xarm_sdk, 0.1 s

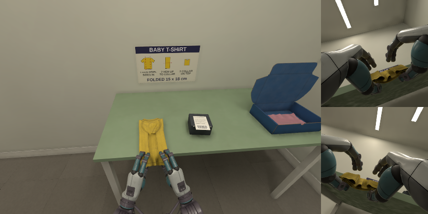R 644 -58 776, 92 38 -4, 4 0 100, 59, tips 22 18 153, 30 98 155, 6 98 154. L 645 26 773, 92 -38 -4, -4 0 -100, 58, tips 21 -19 153, 30 -97 155, 6 -98 155. Base. Head -5 35. Camera 232 -8 1382, 82 -7 -57, -9 -100 0
right.set_servo_cartesian([644.2, -57.9, 776.1, 92.1, -0.7, 112.2])
right.set_gripper_position(424)
right.move_thumb(21.7, 18.5, 153.0)
right.move_index(29.9, 97.9, 154.7)
right.move_middle(5.7, 98.4, 154.3)
left.set_servo_cartesian([645.0, 26.3, 772.7, -92.2, -0.7, -112.5])
left.set_gripper_position(413)
left.move_thumb(21.5, -19.3, 153.2)
left.move_index(30.0, -97.3, 154.6)
left.move_middle(5.8, -97.7, 154.6)
base.move(0.0, 0.0, 0.0)
head.move(-5.0, 34.9)

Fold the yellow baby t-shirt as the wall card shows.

right.set_servo_cartesian([639.1, -58.5, 779.1, 92.1, -0.7, 112.2])
right.set_gripper_position(358)
right.move_thumb(21.7, 23.5, 153.0)
right.move_index(29.9, 92.9, 154.7)
right.move_middle(5.7, 94.1, 154.2)
left.set_servo_cartesian([640.1, 26.8, 776.7, -92.4, -0.7, -112.5])
left.set_gripper_position(353)
left.move_thumb(21.4, -22.7, 153.2)
left.move_index(30.0, -92.3, 154.6)
left.move_middle(5.8, -92.7, 154.6)
base.move(-0.1, 0.0, 0.0)
